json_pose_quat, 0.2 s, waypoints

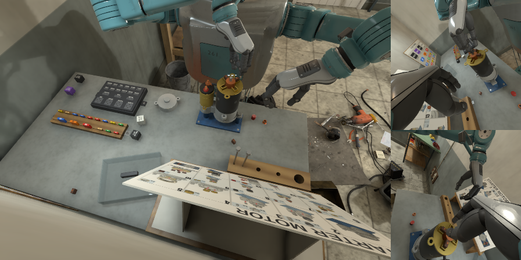R 375 74 267, 4 5 -100, 71 70 6, 8, tips 15 30 124, 15 63 126, 6 43 74. L 473 204 263, 0 0 -100, -24 97 0, 36, tips 15 -21 124, 24 -72 125, 6 -72 125. Base. Camera 847 83 668, -49 -16 -85, -26 97 -4
{"right": {"position": [0.375, 0.074, 0.267], "rotation": [0.011, 0.388, 0.921, 0.030], "gripper": 0.008, "thumb": [0.015, 0.030, 0.124], "index": [0.015, 0.063, 0.126], "middle": [0.006, 0.043, 0.074]}, "left": {"position": [0.473, 0.204, 0.263], "rotation": [0.000, 0.120, -0.993, 0.002], "gripper": 0.036, "thumb": [0.015, -0.021, 0.124], "index": [0.024, -0.072, 0.125], "middle": [0.006, -0.072, 0.125]}, "base": [0.000, 0.000, 0.000]}

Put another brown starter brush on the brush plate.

{"right": {"position": [0.392, 0.055, 0.276], "rotation": [0.012, 0.434, 0.900, 0.030], "middle": [0.006, 0.043, 0.075]}, "left": {"thumb": [0.016, -0.021, 0.124], "index": [0.023, -0.072, 0.125]}}
